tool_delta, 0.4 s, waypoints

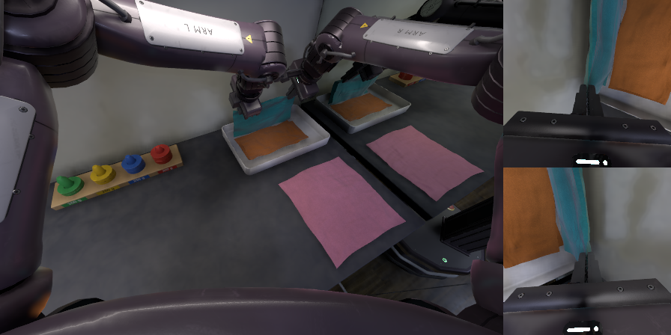R 139 363 610, -20 83 53, -38 -56 73, 2. L -35 362 519, -20 83 53, 39 56 -73, 2. Base. Head 0 52. Camera 493, 0 79 61, 100 0 0

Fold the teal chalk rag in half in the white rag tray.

R500469505506500499498 L499531506495499500498 B500500500 E499500
